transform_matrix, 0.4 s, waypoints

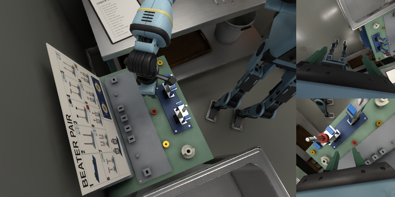R 353 -560 941, -4 20 -98, 98 20 0, 41. L 361 -61 1255, 0 0 -100, 0 -100 0, 110. Base. Camera 622 -480 1629, -31 -13 -94, -34 94 -1
right matrix: -0.199 0.979 -0.043 0.353 0.959 0.204 0.197 -0.560 0.202 -0.002 -0.979 0.941; gripper: 0.041
left matrix: 1.000 -0.001 -0.001 0.361 -0.001 -1.000 0.004 -0.061 -0.001 -0.004 -1.000 1.255; gripper: 0.110
base: 0.000 0.000 0.000

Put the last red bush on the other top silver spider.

right matrix: -0.347 0.933 -0.092 0.398 0.902 0.359 0.240 -0.546 0.257 0.000 -0.966 0.809
left matrix: 1.000 -0.001 -0.001 0.360 -0.001 -1.000 0.004 -0.061 -0.001 -0.004 -1.000 1.255
